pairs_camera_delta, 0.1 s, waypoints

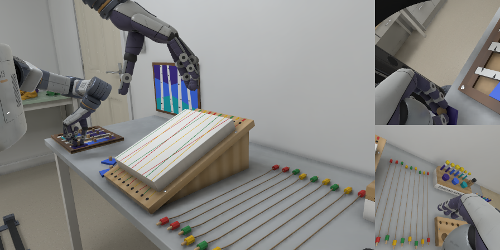R -52 -70 511, 5 96 27, 97 -11 22, 96, tips 15 -12 123, 21 106 124, 4 106 125, -13 107 122, -28 104 102. L -420 61 1121, 5 96 27, 98 -10 16, 6, tips 15 -34 124, 24 -54 125, 7 -56 125, -9 -40 64, -22 -39 57. Base. Camera 397, -5 -96 -27

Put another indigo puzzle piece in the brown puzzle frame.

R: position x=+0 y=+0 z=+0 | L: position x=+10 y=-11 z=+38 rotation rx=-1.8 ry=-34.3 rz=-9.4 grip=-2 thumb thumb_x=+0 thumb_y=-1 thumb_z=+0 index index_x=+0 index_y=+0 index_z=+0 middle middle_x=+0 middle_y=+0 middle_z=+0 ring ring_x=+0 ring_y=+0 ring_z=+0 little little_x=+1 little_y=+0 little_z=+1 | base forward=+0 left=+0 turn_left=+0.0
